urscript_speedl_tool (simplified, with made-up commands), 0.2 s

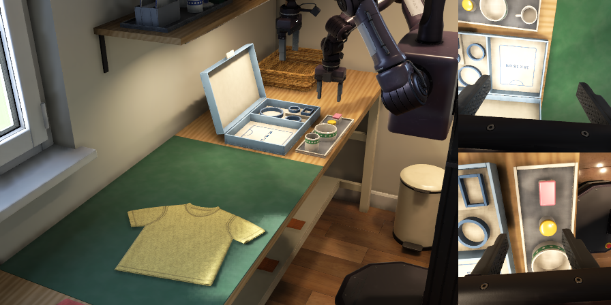R 371 825 2036, 1 100 0, 90 0 -45, 68. L 190 579 1846, 0 100 0, -44 0 -90, 110. Base. Camera 954, -1 46 89, 100 2 0

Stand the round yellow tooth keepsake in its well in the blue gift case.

right: speedl(in_tool([-0.065, 0.072, 0.083, 0.00, 0.00, 0.00]), a=5)
right: rq_move(112)
left: speedl(in_tool([0.000, 0.000, 0.000, 0.00, 0.00, 0.00]), a=5)
left: rq_move(0)
set_base([0.000, 0.000, 0.00])
